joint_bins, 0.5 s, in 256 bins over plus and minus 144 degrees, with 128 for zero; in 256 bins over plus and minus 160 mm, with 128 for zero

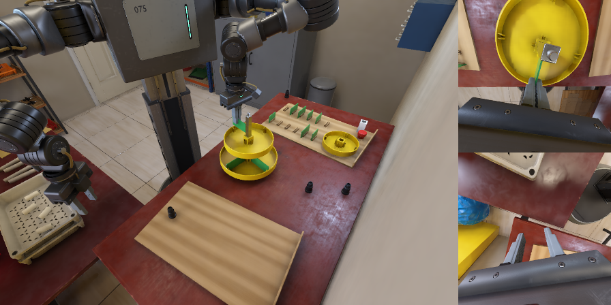R joints 93 63 -119 121 -66 -12 -88, 384 -405 140, 0 0 -100, -81 59 0, 40. L joints 95 14 -115 141 -71 -15 -137, 316 145 184, 1 0 -100, 15 -99 1, 2. Torso joints 792. Base. Camera 938 -217 679, -65 34 -68, 50 87 -5

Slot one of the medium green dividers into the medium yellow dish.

128 128 128 128 128 128 128 92 127 128 127 127 128 127 127 1 128 128 128 128
